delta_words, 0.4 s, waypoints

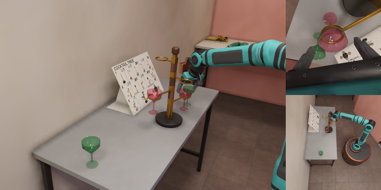R 270 549 1297, -17 91 37, -91 0 -42, 100. Camera 707, 2 42 91, 100 -4 0

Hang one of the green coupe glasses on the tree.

R right 31 up 31 away 47 tipaway 1 tipleft 1
